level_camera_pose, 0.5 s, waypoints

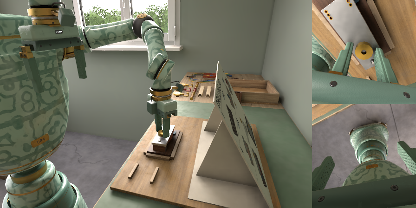R -227 116 448, 0 100 0, -47 0 -88, 110. L 10 336 567, 0 100 0, 48 -1 -88, 37. Base. Camera 417, -1 39 92, 100 3 0
R443529362500600500453500412110 L502584392500600500548499412037 B500500500

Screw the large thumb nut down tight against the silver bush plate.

L502584392500600500520499402023
